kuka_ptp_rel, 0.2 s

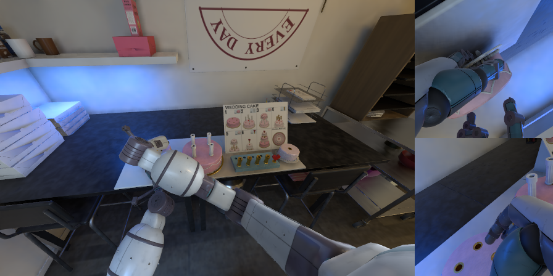R joints 62 6 -48 99 -13 -102 126, 803 67 989, 62 33 -71, 37 -92 -11, 50, tips 21 10 154, 21 106 155, 9 55 93. L joints 30 13 -32 105 118 33 73, 758 69 984, 73 -4 68, -68 3 73, 58, tips 89 -108 107, 46 -181 112, 8 -194 121. Torso joints 494. Base. Head -18 37. Camera 189 -27 1474, 75 -25 -61, -32 -95 0

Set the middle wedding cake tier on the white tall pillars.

R: PTP_REL {A1 -0.42, A2 0.10, A3 -0.29, A4 -0.04, A5 -1.09, A6 0.34, A7 0.93}
R: GRIP(49.8)
L: PTP_REL {A1 -0.02, A2 0.01, A3 -0.01, A4 0.07, A5 0.01, A6 0.02, A7 -0.03}
L: SET_index({index_x 0.8, index_y -1.0, index_z 0.2})
L: SET_middle({middle_x 0.3, middle_y -0.3, middle_z -1.2})
